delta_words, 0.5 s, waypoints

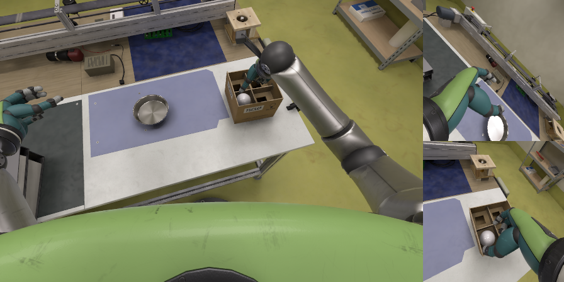R 123 528 446, -35 94 -1, 50 19 85, 41, tips 15 9 125, 15 85 126, 6 44 74, -10 40 66, -21 39 60. L -434 413 307, 46 36 81, 89 -17 -43, 61, tips 15 -9 124, 24 -85 125, 6 -85 125, -10 -40 66, -21 -39 60. Camera 726, 0 92 39, 100 0 0

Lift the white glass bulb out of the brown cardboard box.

R right 4 down 95 near 1 tipaway 0 open 1t500499500i500500500m500500500r500500500l500500500 L right 0 close 1t500500500i500500500m500501500r500500500l500499499
